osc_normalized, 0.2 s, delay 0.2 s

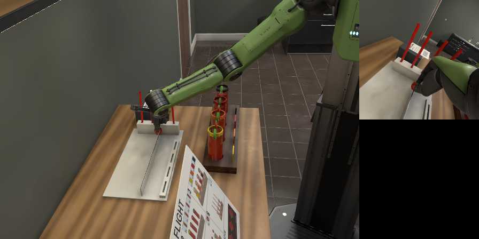R 365 -605 920, 0 -14 -99, -89 -46 6, 0, tips 15 38 124, 16 55 125, 7 44 72, -10 40 64. Base. Camera 1146 118 1644, -66 -52 -55, -59 81 -6

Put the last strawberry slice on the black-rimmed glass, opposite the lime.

[0.109, 0.004, 0.087, 0.022, -0.011, 0.211, 1.00, 0.000, 0.000, 0.000, 0.000, 0.000, 0.000, 0.000, 0.000, -0.006, 0.000, 0.000, -0.009, 0.000, 0.000, 0.000]
